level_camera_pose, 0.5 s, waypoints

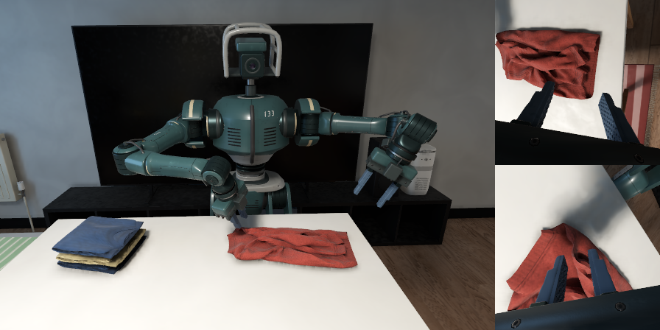R -26 459 810, 26 89 37, 48 -45 75, 28. L 324 353 743, -42 90 11, 86 43 -26, 58. Base. Camera 1373, 0 33 94, 100 1 0
R493615452526589537548455575028 L581588436458590511586543474058 B500500500

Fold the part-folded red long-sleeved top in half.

R492609455519595523519474595036 L564589432466593513591536478058
